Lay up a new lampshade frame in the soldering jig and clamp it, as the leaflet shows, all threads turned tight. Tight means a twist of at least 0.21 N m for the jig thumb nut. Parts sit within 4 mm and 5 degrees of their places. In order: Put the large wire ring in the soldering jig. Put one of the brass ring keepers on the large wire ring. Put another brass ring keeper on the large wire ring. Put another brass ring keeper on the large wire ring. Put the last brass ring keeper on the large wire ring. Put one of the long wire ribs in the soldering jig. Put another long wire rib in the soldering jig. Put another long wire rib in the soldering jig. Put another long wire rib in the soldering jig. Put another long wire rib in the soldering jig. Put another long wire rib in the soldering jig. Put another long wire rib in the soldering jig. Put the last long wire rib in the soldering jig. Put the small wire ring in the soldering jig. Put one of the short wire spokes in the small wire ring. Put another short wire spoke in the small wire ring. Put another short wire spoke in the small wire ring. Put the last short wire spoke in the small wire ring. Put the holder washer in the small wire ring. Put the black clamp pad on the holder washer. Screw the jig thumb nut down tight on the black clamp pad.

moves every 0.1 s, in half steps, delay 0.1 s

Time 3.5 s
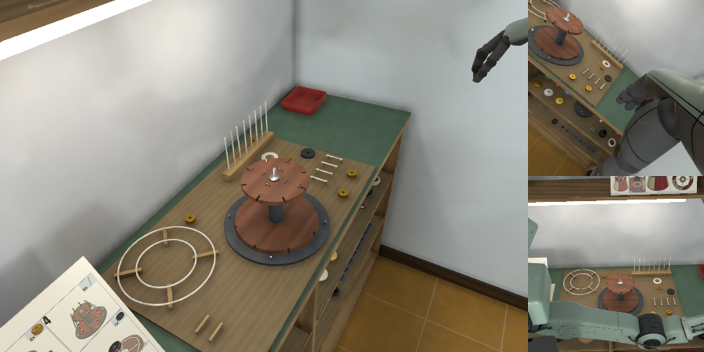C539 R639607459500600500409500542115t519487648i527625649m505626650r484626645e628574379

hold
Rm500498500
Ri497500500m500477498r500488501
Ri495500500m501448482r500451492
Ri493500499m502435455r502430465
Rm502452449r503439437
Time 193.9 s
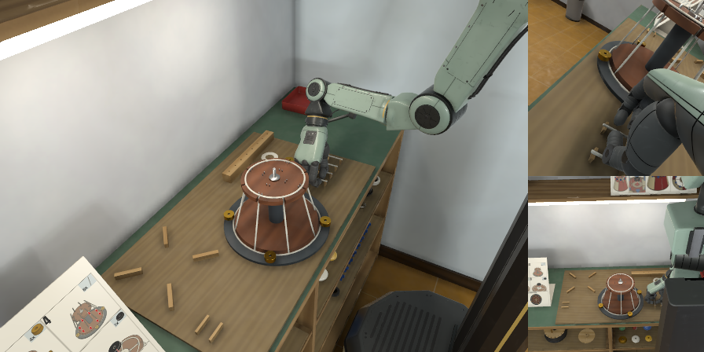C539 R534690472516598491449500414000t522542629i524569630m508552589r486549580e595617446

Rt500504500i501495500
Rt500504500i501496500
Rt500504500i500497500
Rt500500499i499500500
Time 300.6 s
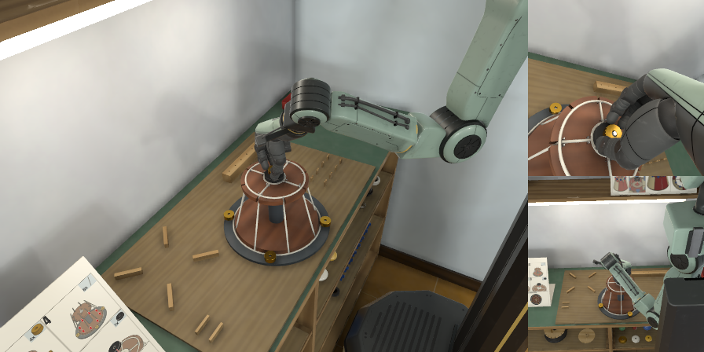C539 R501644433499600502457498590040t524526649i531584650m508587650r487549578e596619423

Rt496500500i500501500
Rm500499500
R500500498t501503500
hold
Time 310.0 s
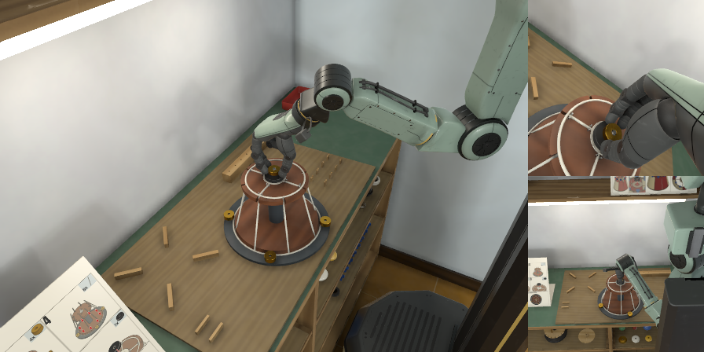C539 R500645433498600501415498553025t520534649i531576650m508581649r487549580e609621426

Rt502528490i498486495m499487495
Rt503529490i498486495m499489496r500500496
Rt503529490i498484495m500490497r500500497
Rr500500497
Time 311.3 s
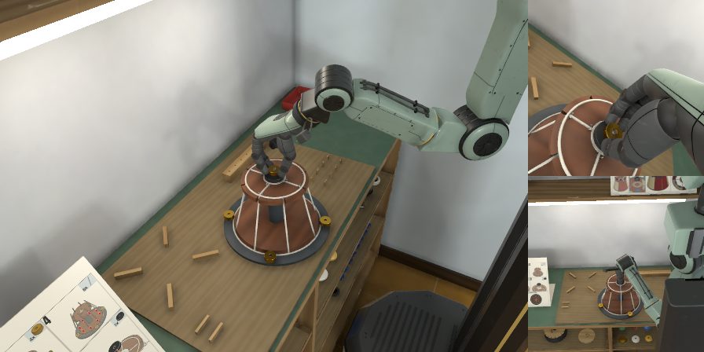C539 R500645433497600501415498553020t520536648i531574649m508575648r487551568e609621426

hold
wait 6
R499506502500504498500
R499504502500508498500
R498502500500510498500
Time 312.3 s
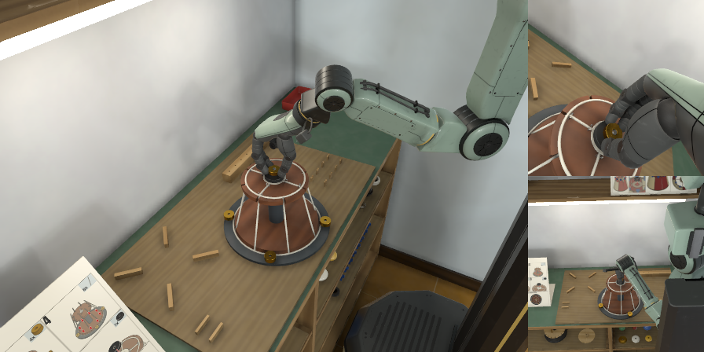C539 R500645433498600500417498555020t520536648i531574649m508575648r487551568e609621426

R499500502501510498500
R499500502
R500500502500504500500
hold
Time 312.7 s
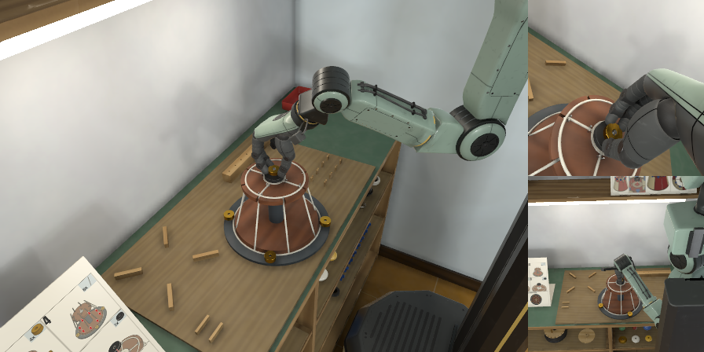C539 R500645433499600501420498560020t519536648i531574649m508575648r487551568e607621426

hold
R499500502500504500500
R499500502500510500500
R500500502500510500500
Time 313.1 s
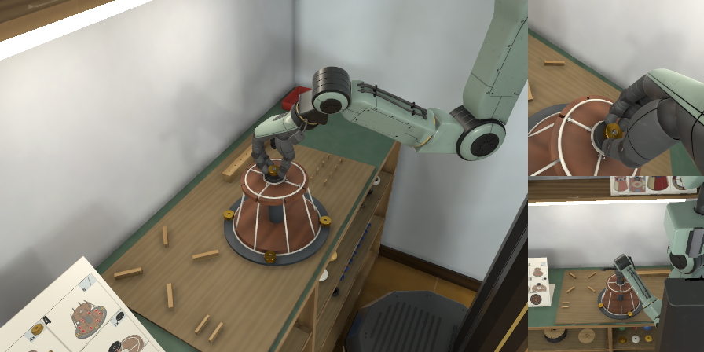C539 R500645433498600501421498562020t518536648i531574649m508576648r487551568e607621426

R499500502500510500500
R499500502500508500500
hold
R501500504500502500500t507529490m499490496r500501499
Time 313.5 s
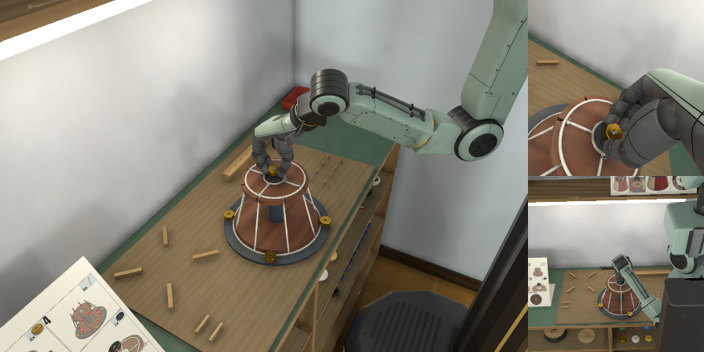C539 R500645432498600501425498566019t517536648i531573649m508576648r487551568e606621425

hold
hold
R500500502500506500500
R500500502500510500500
R499500504500510500500t508528490
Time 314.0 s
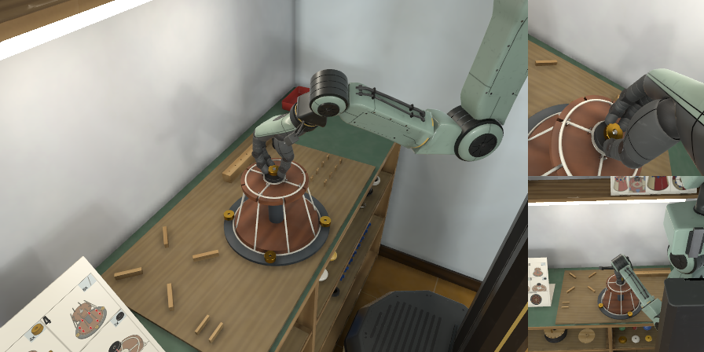C539 R500645432498600501427498569019t517536648i531574649m507576648r487552567e605621425

R499500504500510498500
R500500502500508498500
R500500502502506500500t510529490
R501500504
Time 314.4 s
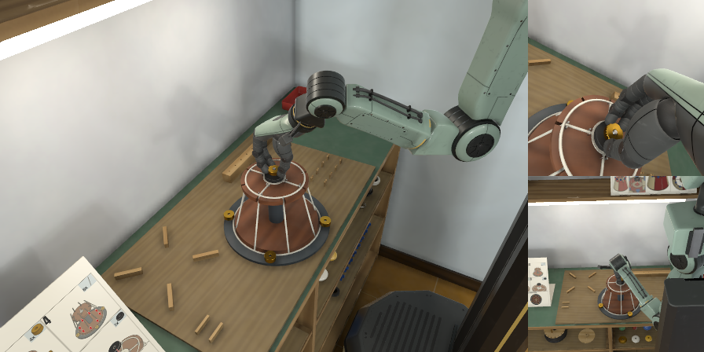C539 R500645432499600501431499572019t516536648i531573649m507576648r487552567e604620425

R501500504500502500500
hold
hold
R501500504500506500500
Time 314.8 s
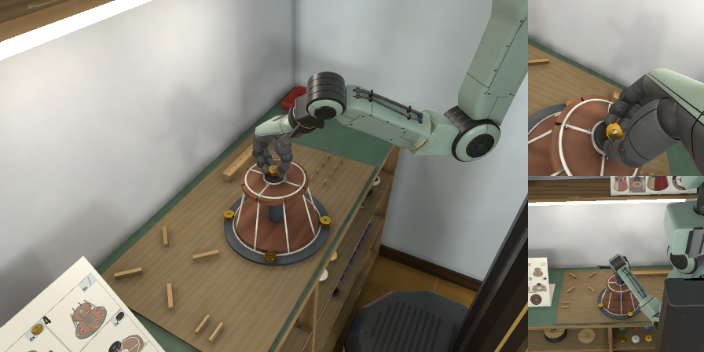C539 R500645432499600501432498573019t517536648i531573649m507576648r487552567e604620425

R501500504500510500500t511529489m500489495
R499500502500512500500
R499500504500512500500
R501500504500508500500
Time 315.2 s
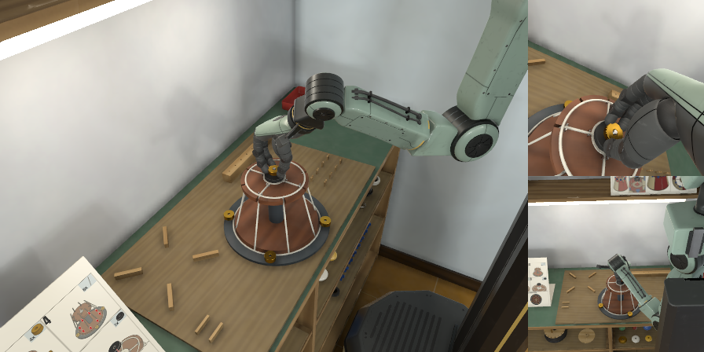C539 R500645432499600501436498577019t517536648i531573649m508576648r487552567e602620424

R501500504500506500500
Rt512529489
hold
hold
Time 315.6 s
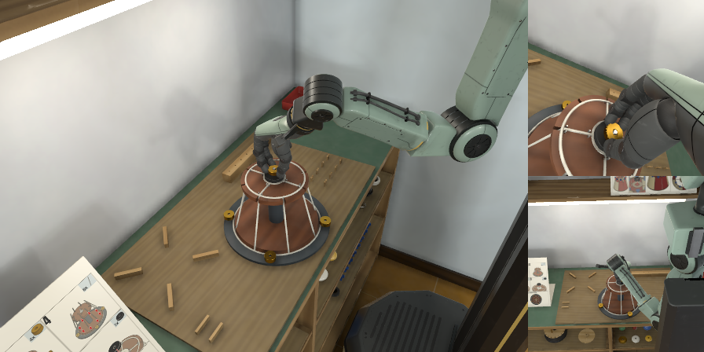C539 R500645432499600501438498578019t517536648i531573649m508576648r487552567e602620424

R501500504500508500500t513529489
R501500504500512500500
R499500504500512498500
R501500504500510498500
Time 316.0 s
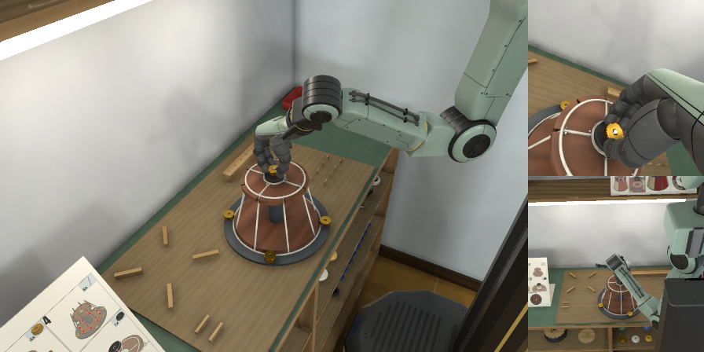C539 R500645432499600501442499581019t517536648i532573649m508577648r487552567e601620424

R501500504500510500500
Rt514529489i496485495
hold
R501500504500504500500
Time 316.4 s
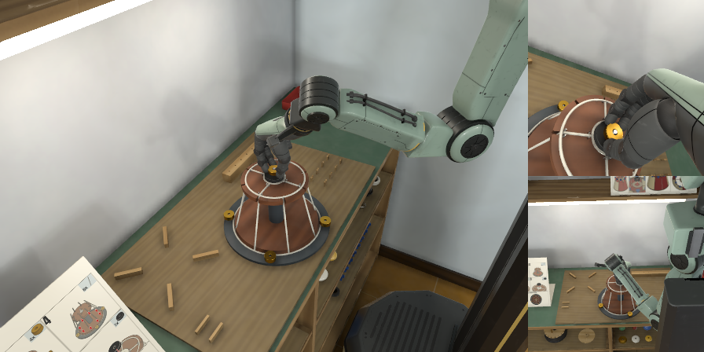C539 R500645432499600501444498583019t522537648i531573650m508577648r487552567e600620424

hold
Rt499523492m499487495
Rt492517494i498488495
Rt492510497i499489496m500490497
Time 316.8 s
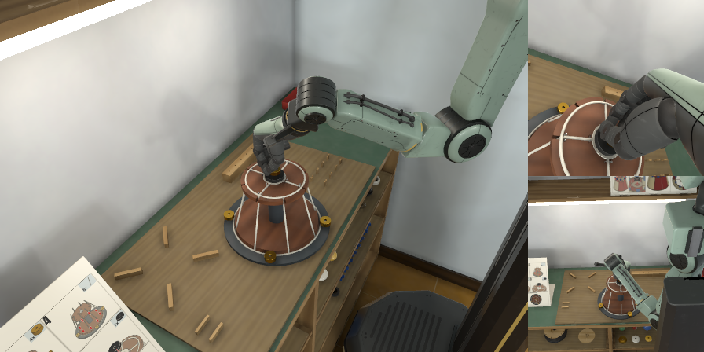C539 R499645433498600501445498584000t535556642i529568648m507573647r487552567e599620424

R510500500t491501500i500497498m501496498r500499503
Rt490482505i501510501m501507501r500497507
Rt489469507i501517502m501514502r500498508
Rt488467507i501520502m500515502r500499507
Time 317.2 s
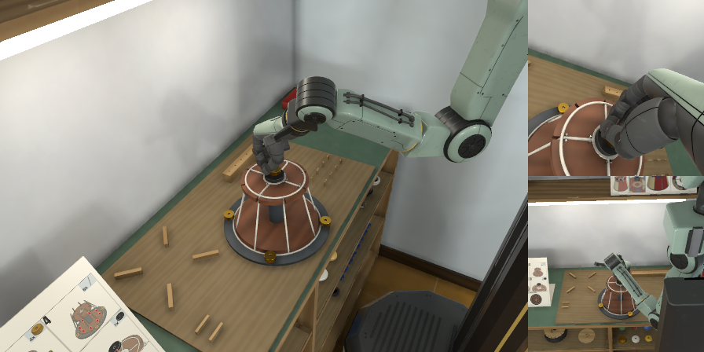C539 R499644433498600501446498584007t534552643i530576649m508579649r487549573e599620424

Rt486465506i501512501m500510501r500499507
Rt485480500i500505500m500503500
Rt494496500
Rt499504500
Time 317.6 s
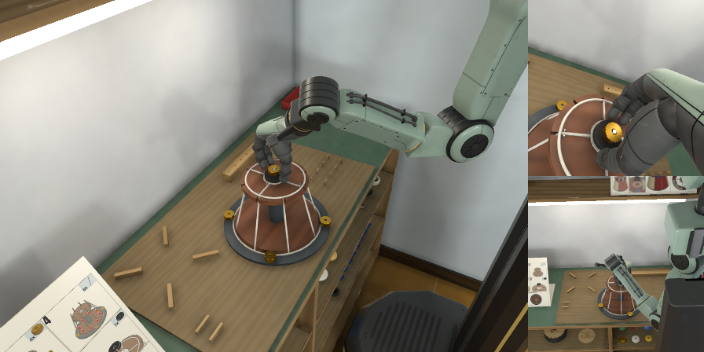C539 R501645433499600501446499584052t517517648i531588650m508589650r487548580e600620424

Rt503507500
hold
hold
R502478500t500498500i500503500m500503500
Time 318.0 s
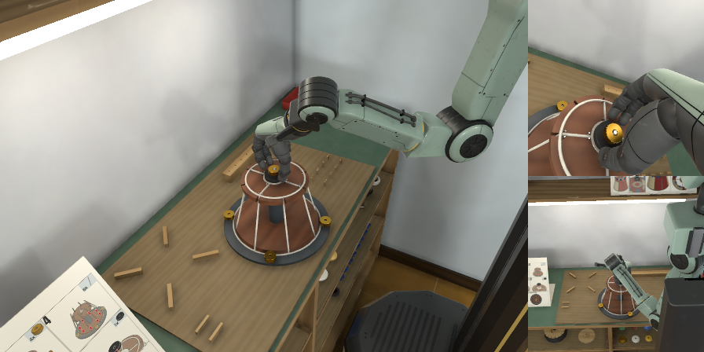C539 R500645433499600501446499584046t519523648i531588650m508588650r487548580e600620424

R503458495502496500500t500494500i500506500m500506500
R508446482505486503500t500491500i500509500m500509500
R516444465510476506500t500490500i500510500m500510500
R522444455510472508500
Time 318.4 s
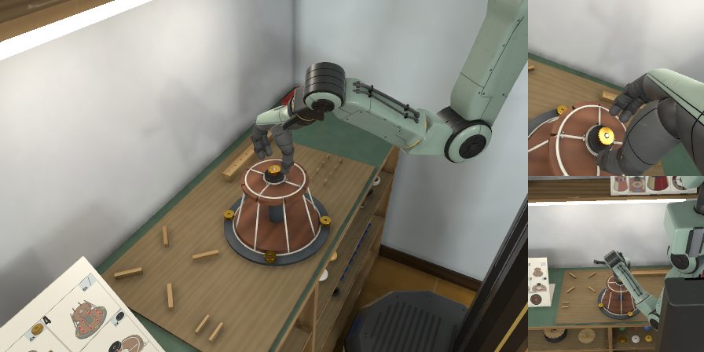C539 R502634429496600505438494578063t519515648i531597650m508597650r487548580e600620423

R522448455508474508500
R515462468506478507500i500501500
R507476480505484503500
R504488491502492501500
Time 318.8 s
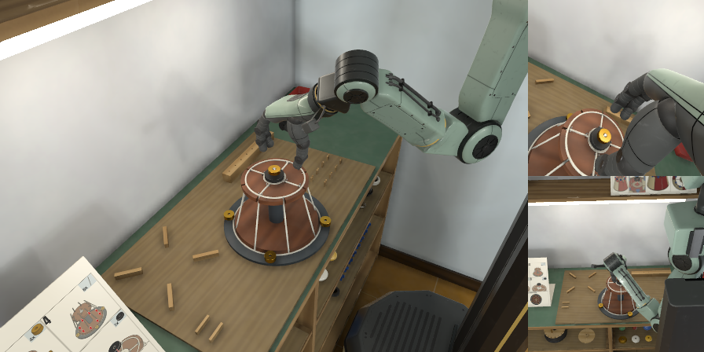C539 R505625422490599509426486566070t519512648i531601650m508601650r487548580e604620423

hold
hold
hold
hold
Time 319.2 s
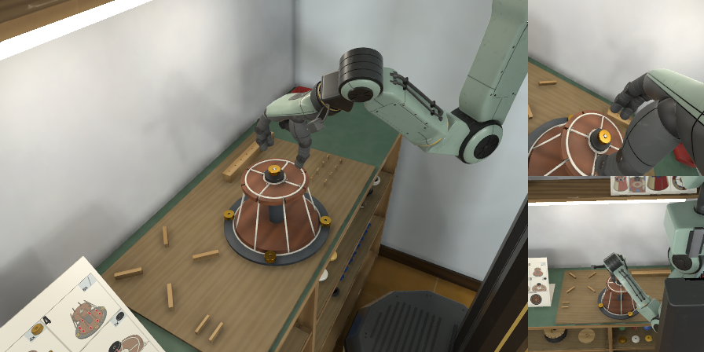C539 R505625421489599509426486565070t519511648i531601650m508601650r487548580e604620423

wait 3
R500500498
hold
R500500500
hold
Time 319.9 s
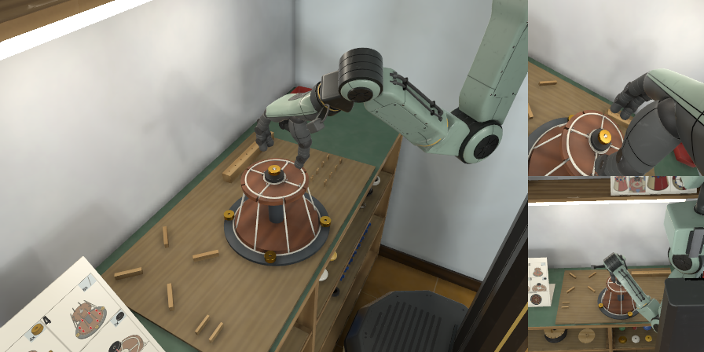C539 R505625421489599509426486565070t519511648i531601650m508601650r487548580e604620423

hold
hold
hold
hold
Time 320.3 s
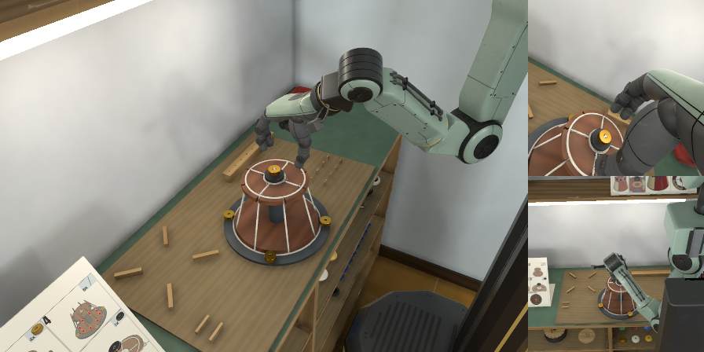C539 R505625421489599509426486565070t519511648i531601650m508601650r487548580e604620423

done
